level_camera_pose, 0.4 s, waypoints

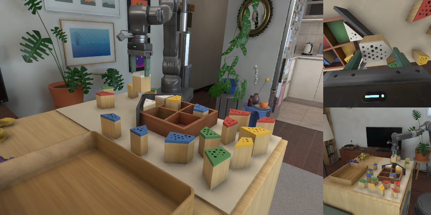R -90 157 864, 0 100 0, -71 0 70, 79. Base. Camera 354, 1 35 94, 100 -2 0
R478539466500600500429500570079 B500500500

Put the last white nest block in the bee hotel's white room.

R493543458500600499426500567069
